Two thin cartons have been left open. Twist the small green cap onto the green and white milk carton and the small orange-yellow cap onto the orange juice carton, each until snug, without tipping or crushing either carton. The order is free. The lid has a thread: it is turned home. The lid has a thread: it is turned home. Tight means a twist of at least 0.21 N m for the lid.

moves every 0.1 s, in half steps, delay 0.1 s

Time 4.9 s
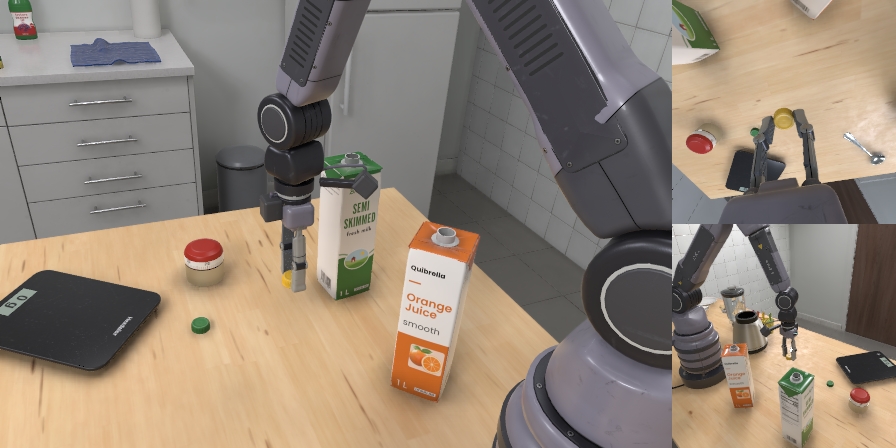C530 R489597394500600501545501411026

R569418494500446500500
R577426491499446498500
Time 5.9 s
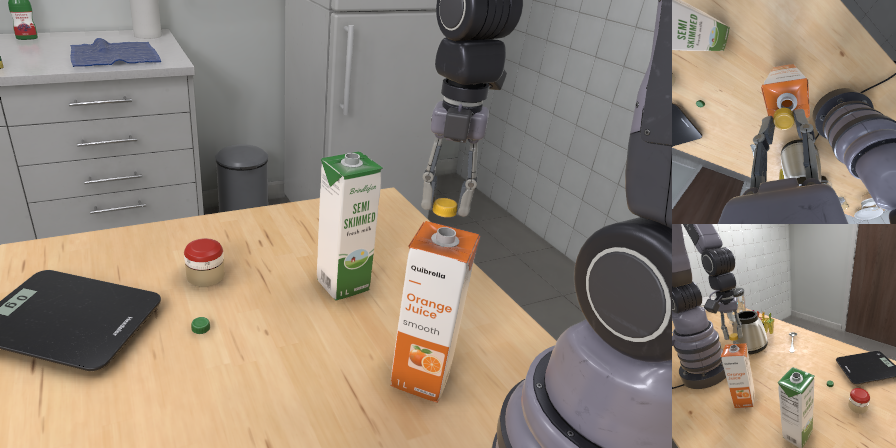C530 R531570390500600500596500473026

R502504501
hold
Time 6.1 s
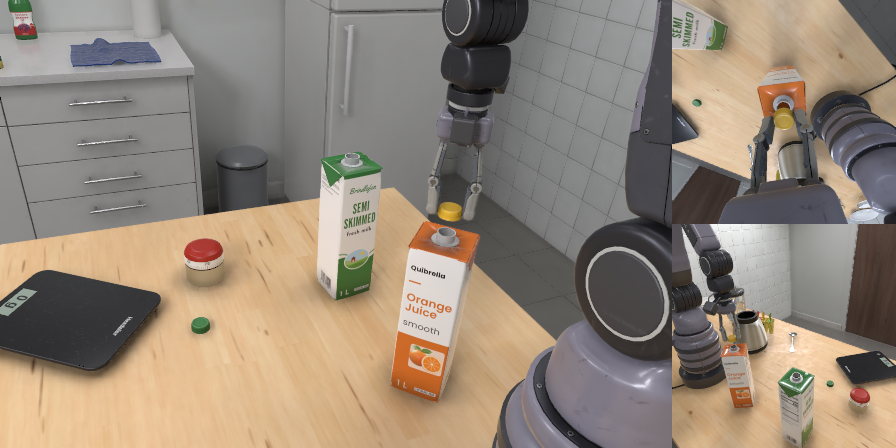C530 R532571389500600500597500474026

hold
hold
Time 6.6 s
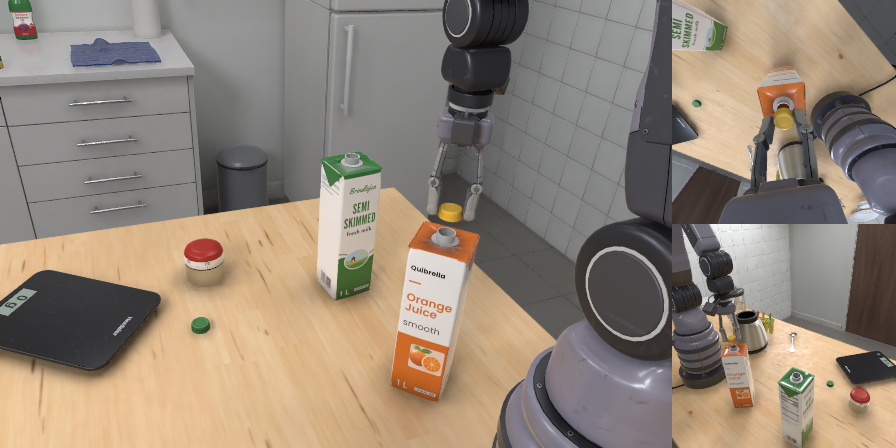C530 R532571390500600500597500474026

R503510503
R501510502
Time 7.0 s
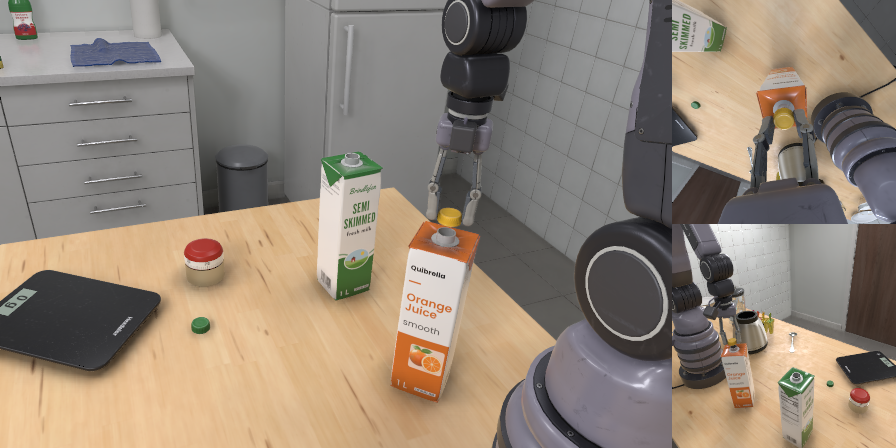C530 R532573390500600500597500474026

R500510500
R499508498
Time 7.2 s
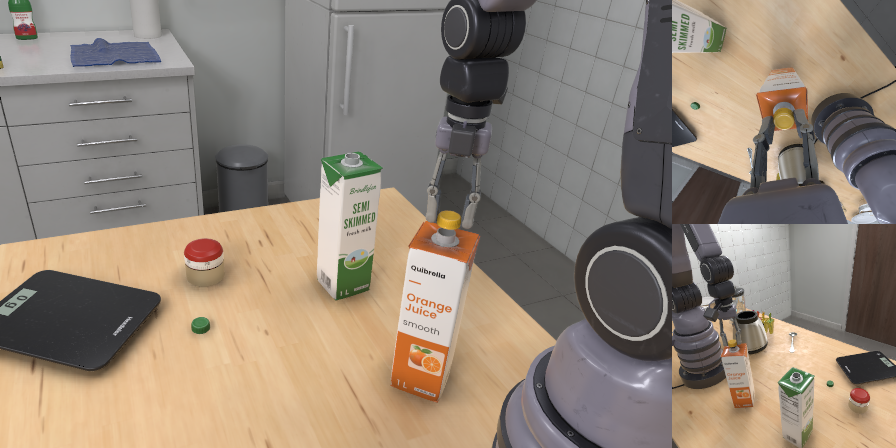C530 R532574391500600500597500474026

R498508499
R497508497
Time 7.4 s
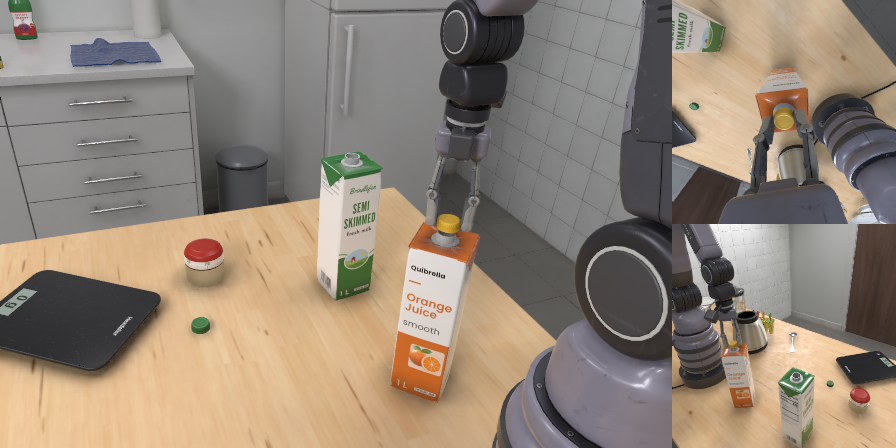C530 R532575390500600500597500474026

R499508496
R499506498
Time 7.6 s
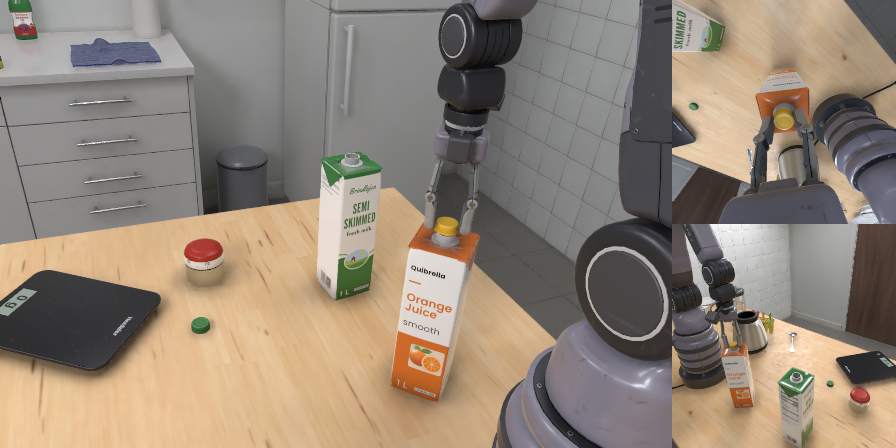C530 R532576390500600500597500474026

R500506500
R501506502
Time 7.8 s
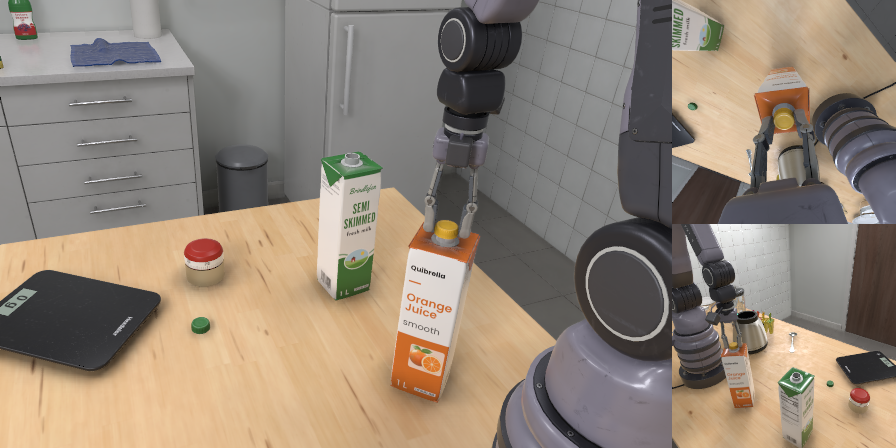C530 R531577390500600500597500474026

R501506502
R500500500
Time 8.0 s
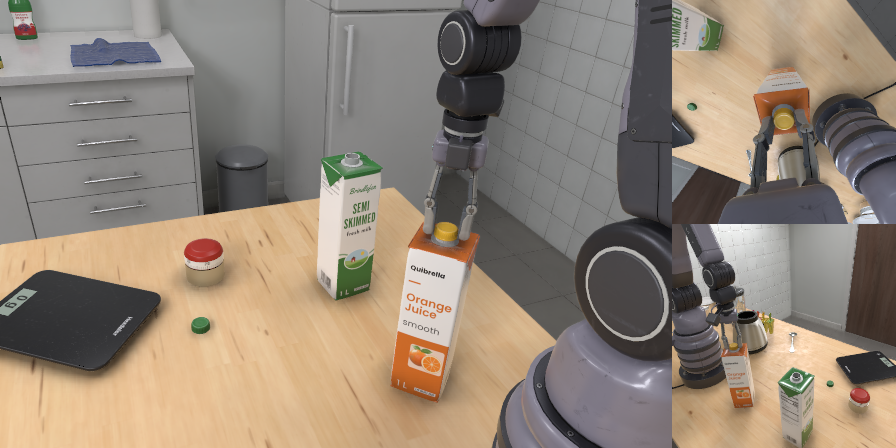C530 R532577390500600500597500474026

hold
hold
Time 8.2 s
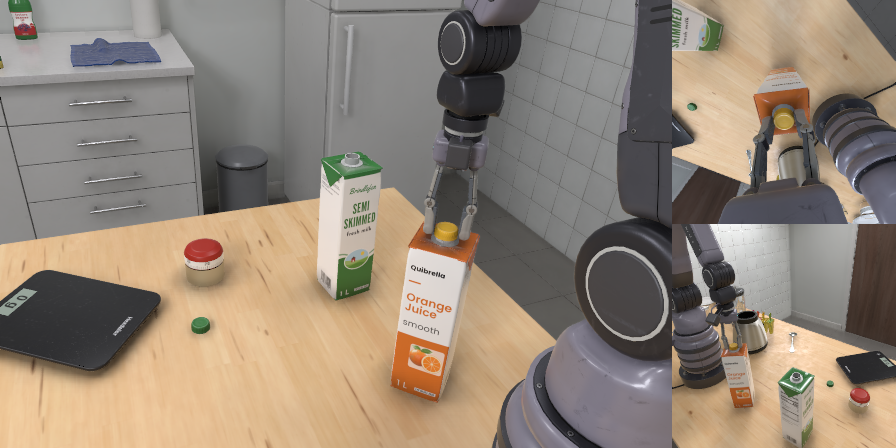C530 R532577390500600500597500474026

hold
hold
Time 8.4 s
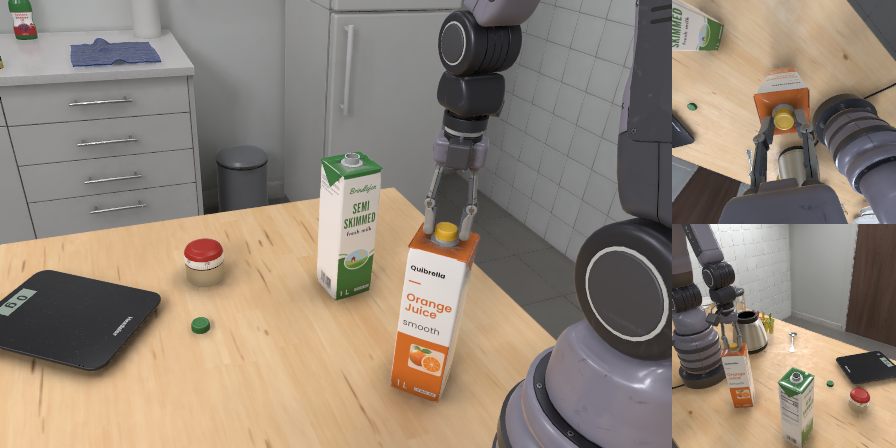C530 R532577390500600500597500474026

hold
R500502500500510500500
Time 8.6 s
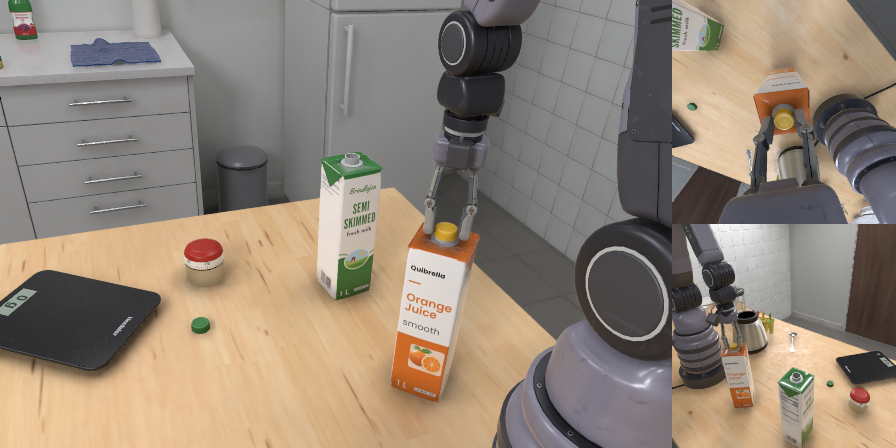C530 R532577390500600500597500474026

R500508500500538500500
R502512499500566500500
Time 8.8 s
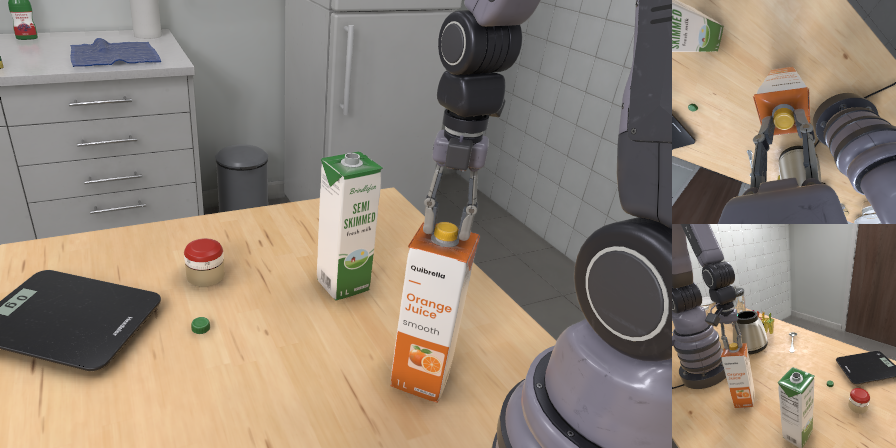C530 R532577390500600500596500471026

R502516499500584500500
R501518498499594498500
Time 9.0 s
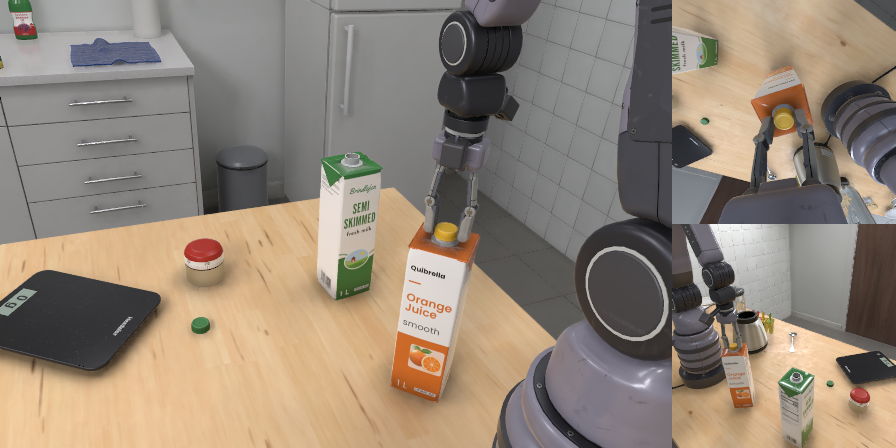C530 R532577390499600500586501449026

R501518498499598498500
R501518498499598498500
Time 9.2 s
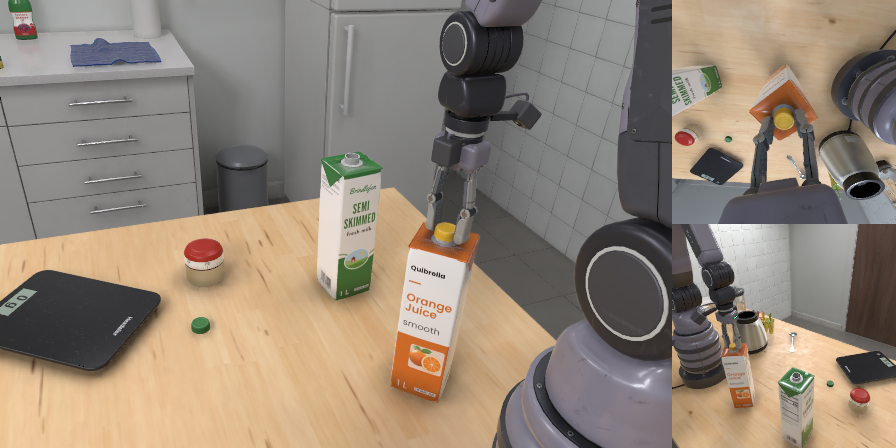C530 R532578390500600500563501423026

R501520496499598498500
R503520495499598498500
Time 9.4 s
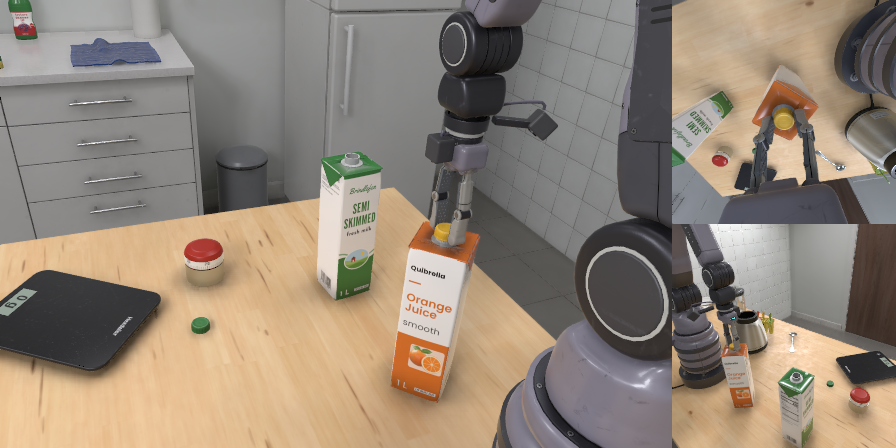C530 R532578390500600500531501405026

R501520496500598500500
R501518496498600501500
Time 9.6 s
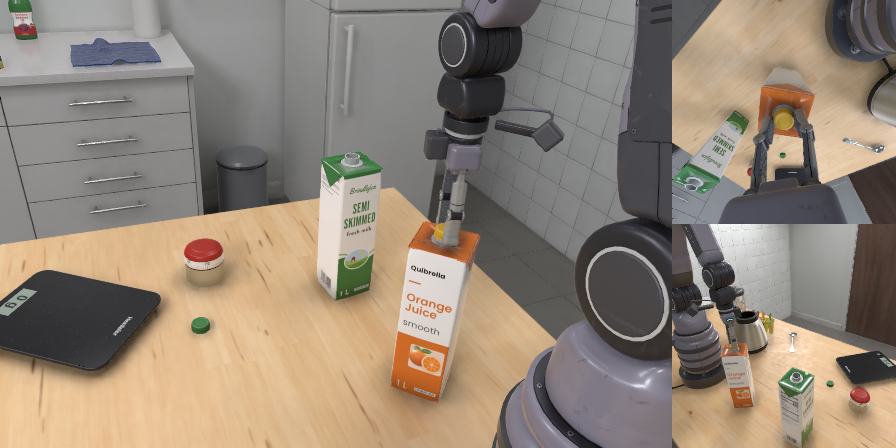C530 R532578390500600501495501400026

R501518496498600499500
R501520496498598499500
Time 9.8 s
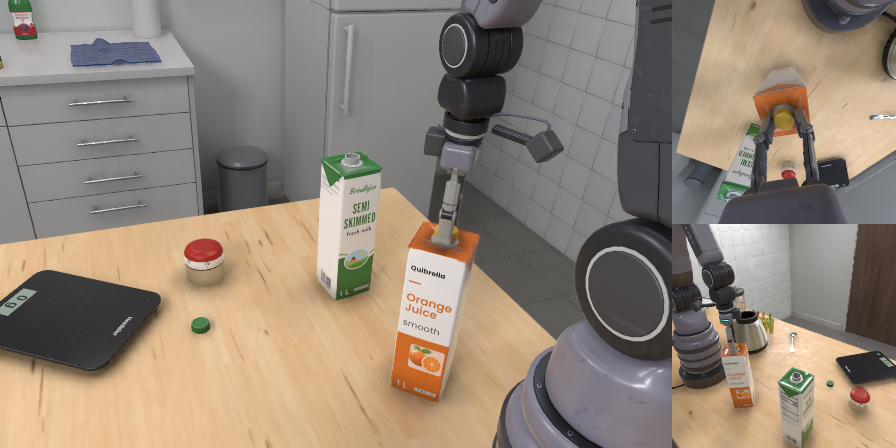C530 R532578390500600501459501409026

R501520496498598501500
R501520496498598501500
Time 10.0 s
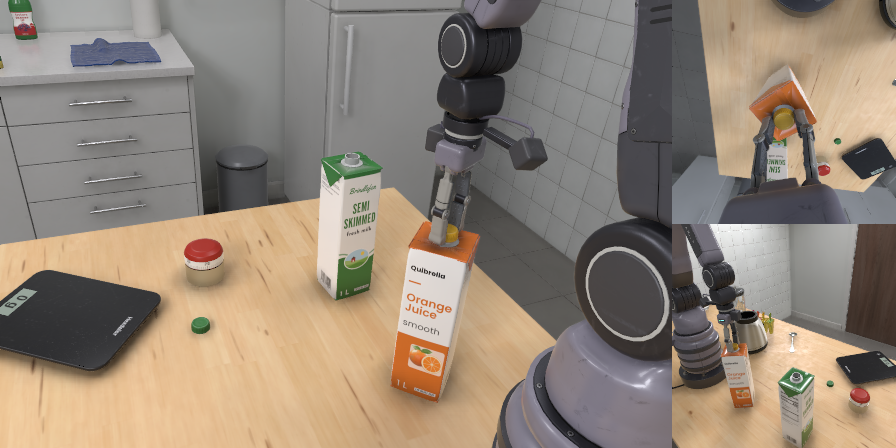C530 R532578390500600501429501430026

R501520496498598499500
R501520496498598499500
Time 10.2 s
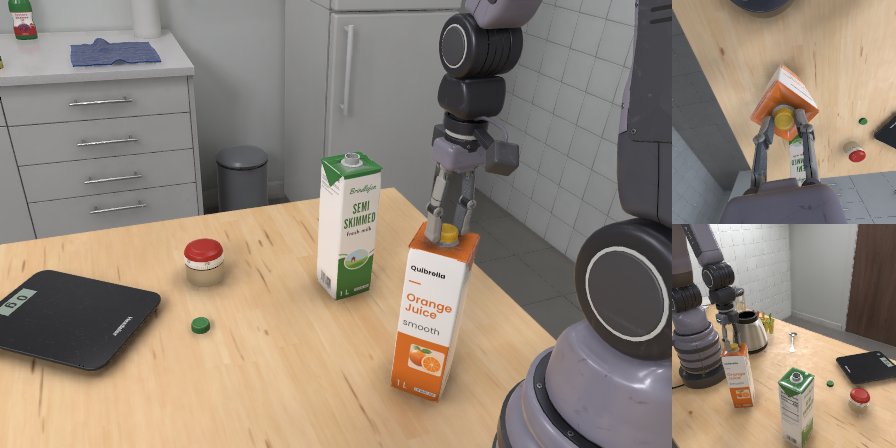C530 R532578390500600501408500461026

R501520496499598498500
R499520496499600498500
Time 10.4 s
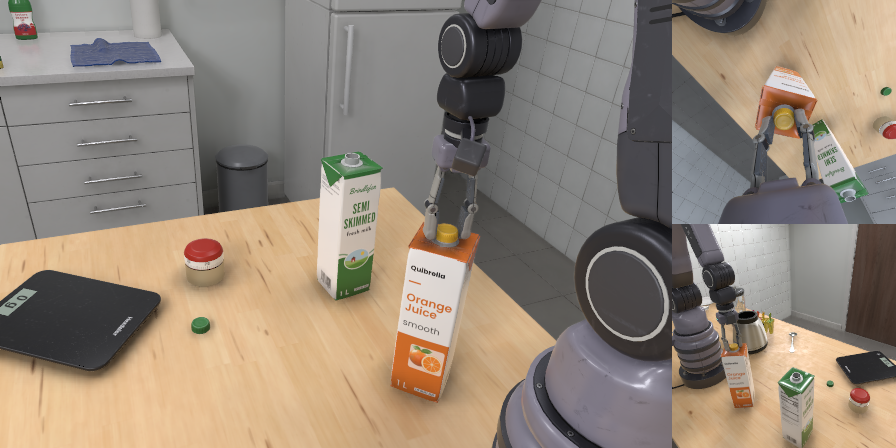C530 R532578390500600501400500496026

R499518496498598501500
R499518496498598501500
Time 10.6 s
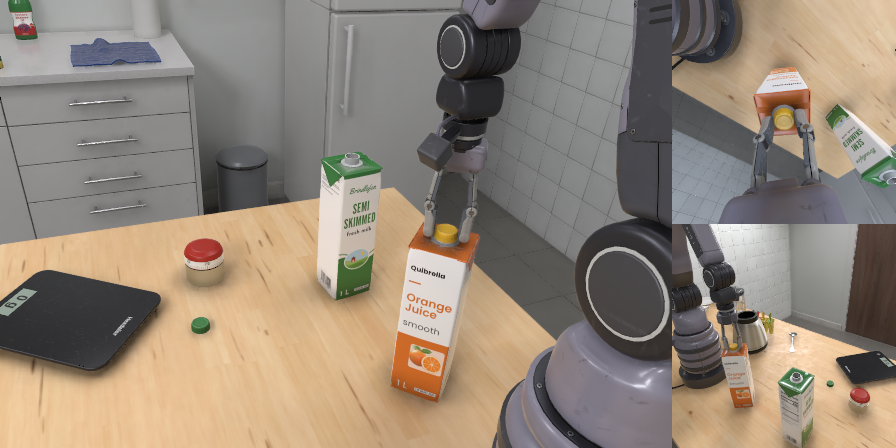C530 R532578390501600501406500533026

R501520496500598500500
R499520496500598500500
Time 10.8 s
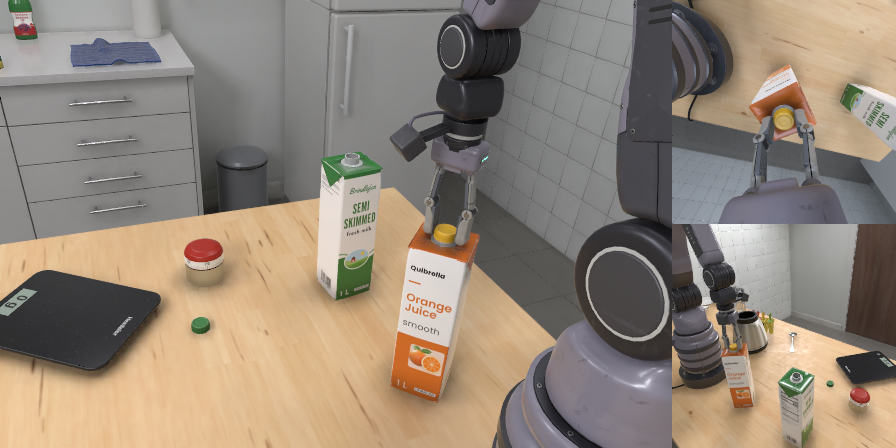C530 R531578390500600500424500565026

R499520496498598501500
R499520498498594501500
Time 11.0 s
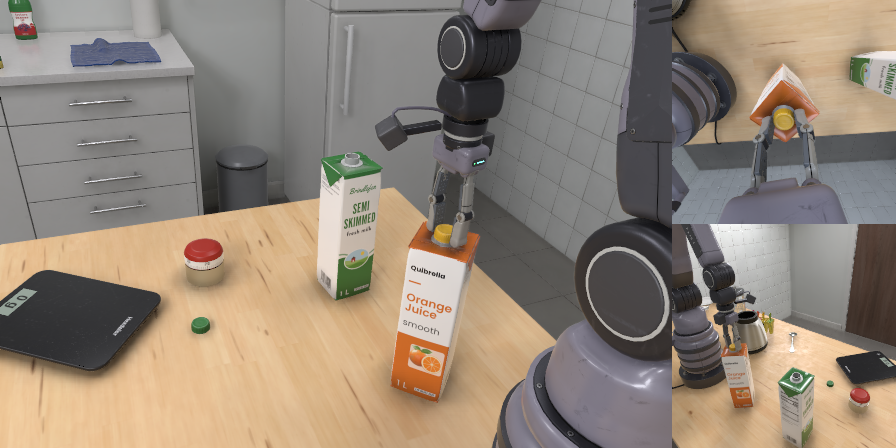C530 R531578390500600501453499588026

R501518498498582499500
R499518498499566498500
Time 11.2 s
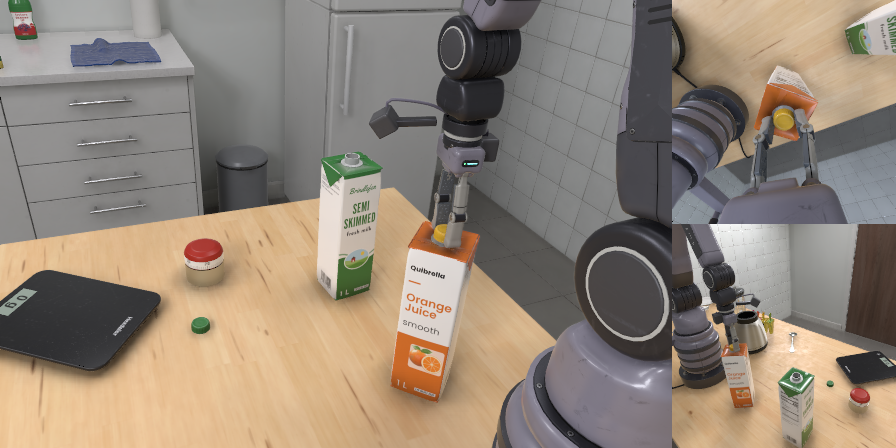C530 R531578390500600500486500599026

R499520498500552500500
R499520498500540500500
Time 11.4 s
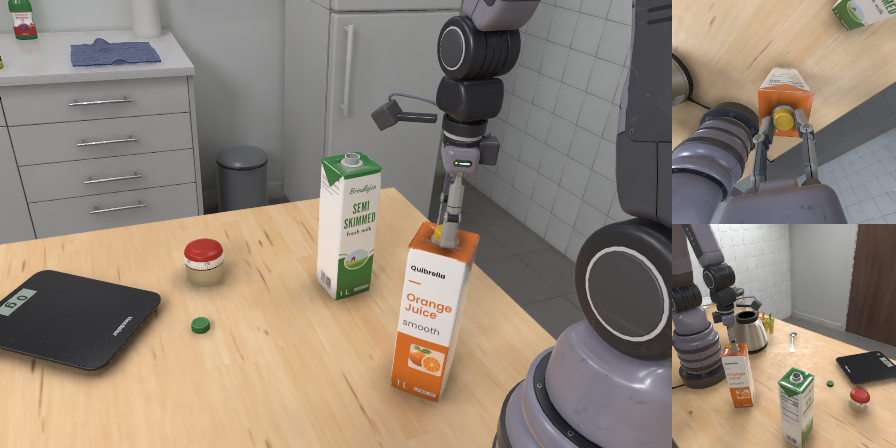C530 R531579390500600500512500599026

R501518498498532501500
R499518498498526501500
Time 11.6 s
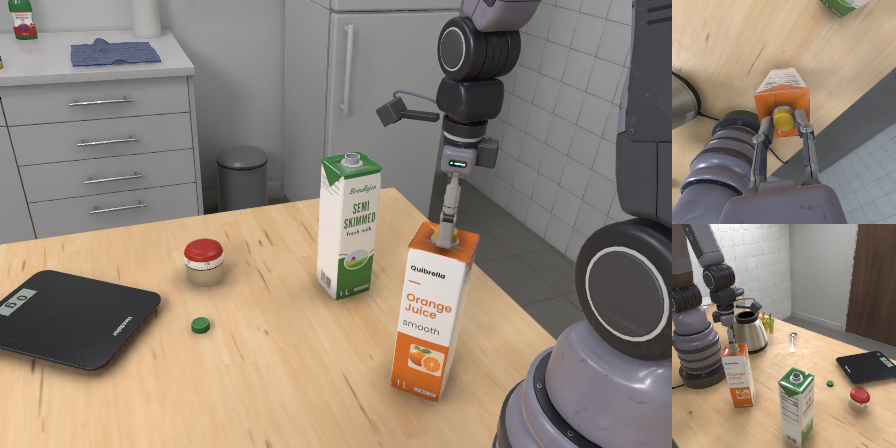C530 R531579390500600501527499596026

R499518498499522498500
R501516498499514498500
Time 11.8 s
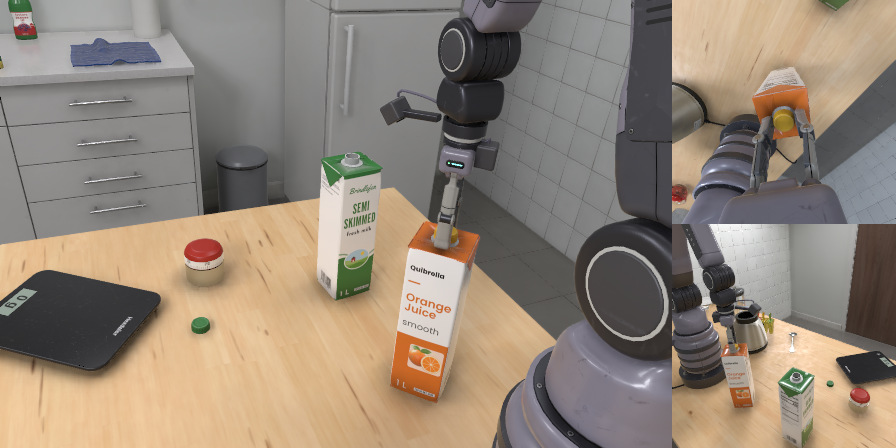C530 R531579390499600500536500593027

R501514498500508500500
hold
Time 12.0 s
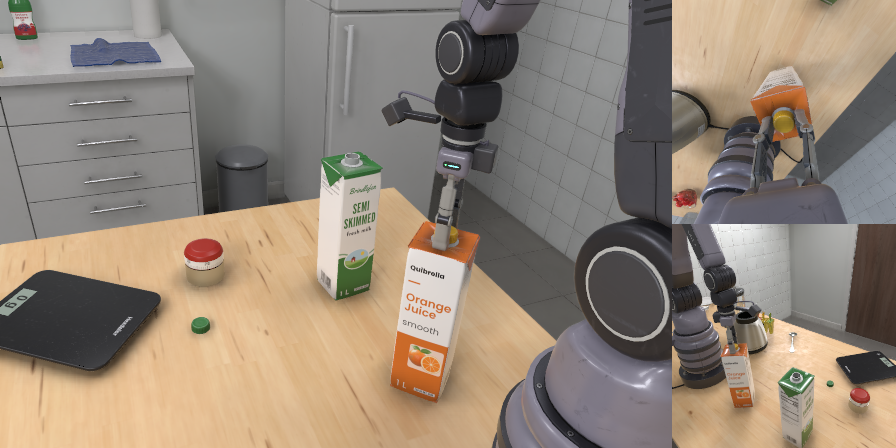C530 R531580390500600500541500591026

hold
R500506500
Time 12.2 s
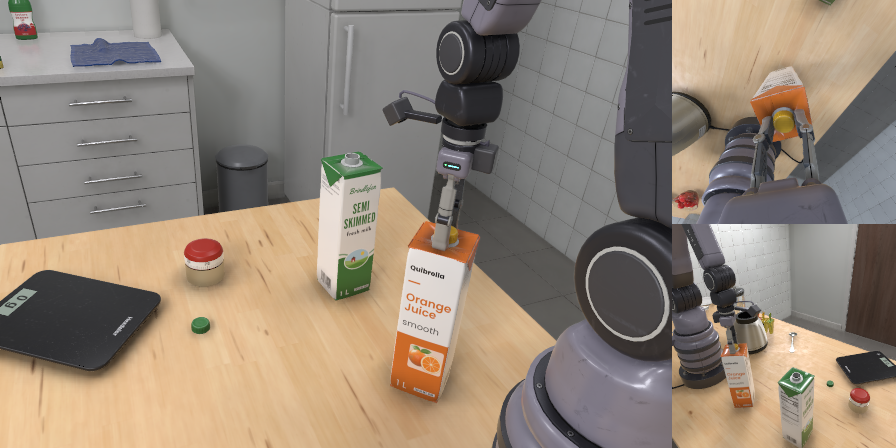C530 R531580390500600501541499591026

R500498500498502501519
hold
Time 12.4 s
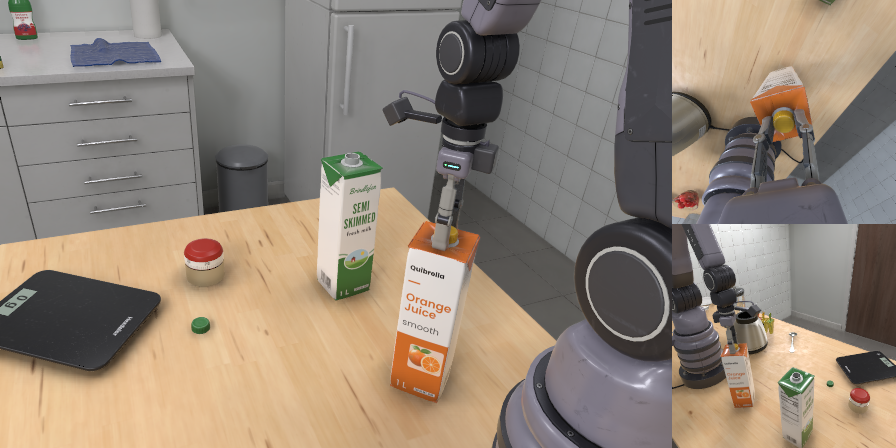C530 R531580390500600501542500591026

R501496502
R501486502498500499500
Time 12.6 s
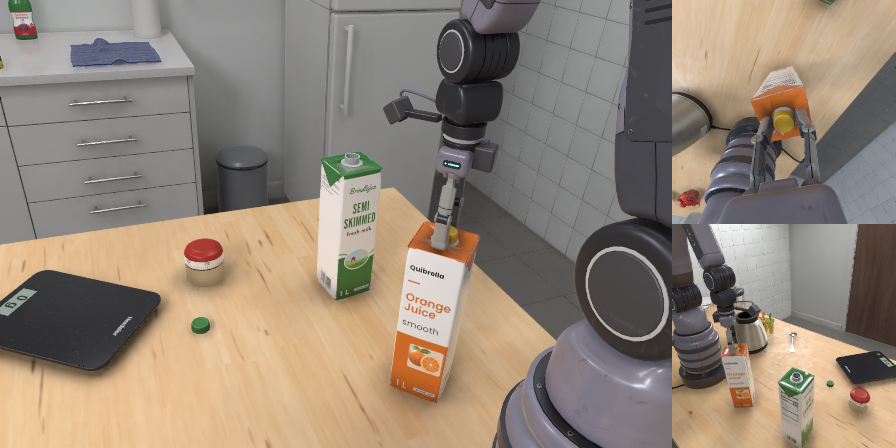C530 R531579390500600500542500591033

R500470500
R496456501500498500500
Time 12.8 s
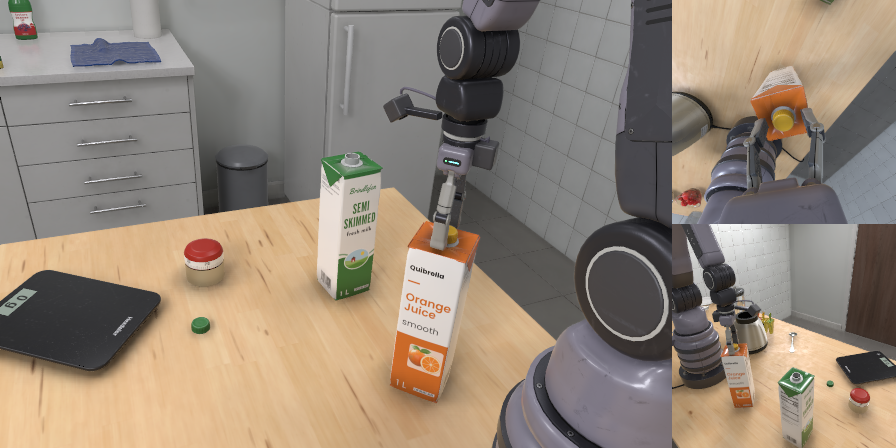C530 R531578390500600499542501591045

R489452503500494500500
R457468511500478500500
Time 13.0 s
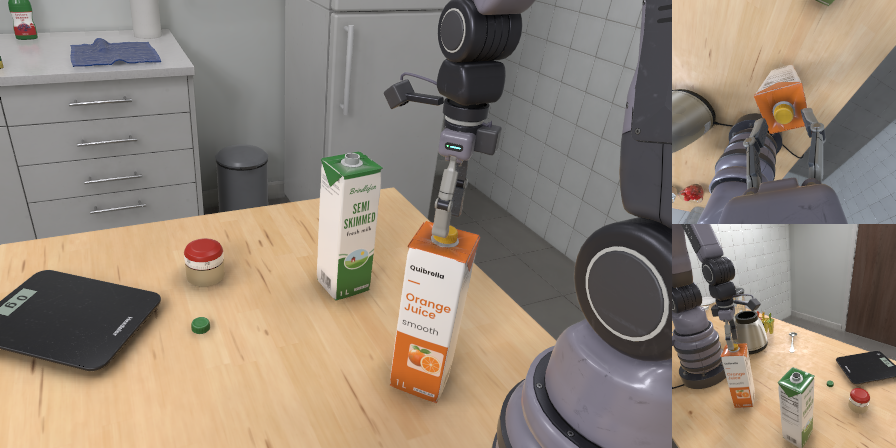C530 R531573390500600499542501591045

R422492519500458500500
R405510525500446500500
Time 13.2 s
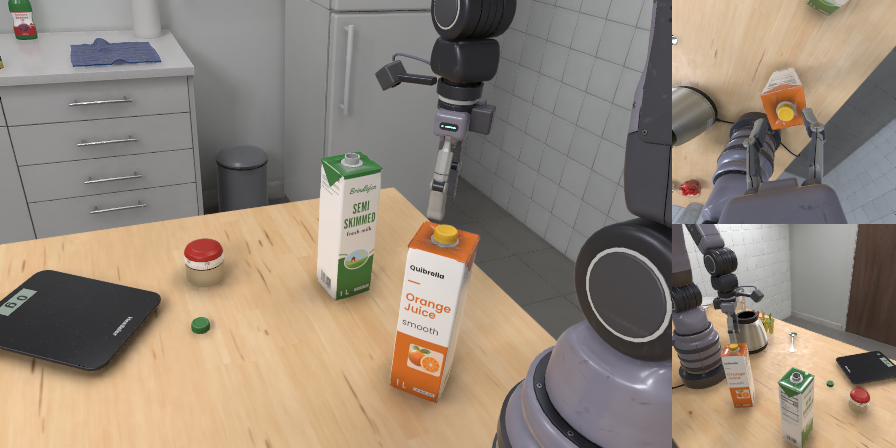C530 R527569391500600499535501594045

R403520525500438500500
R407528524500432500500
